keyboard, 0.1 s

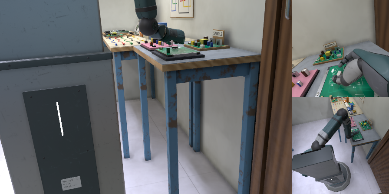R 128 141 1221, 4 50 86, 100 0 -4, 19, tips 15 23 124, 16 71 125, 6 43 74. Base. Camera 993, -2 31 95, 100 6 0

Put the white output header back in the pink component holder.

> f5 x4 thumb 0 1 0 index 0 -2 0
